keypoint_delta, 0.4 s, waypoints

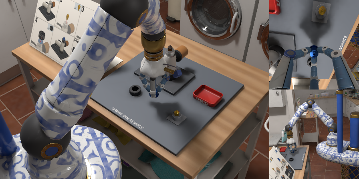R 28 774 829, -1 100 -1, -91 -1 -41, 19, tips 0 -18 146, 15 8 147, -15 8 146. Base. Camera 1699, -3 68 73, 100 5 0

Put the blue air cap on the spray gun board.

R498520498488500495515501507t500507497i488494494m511494494 B500500500
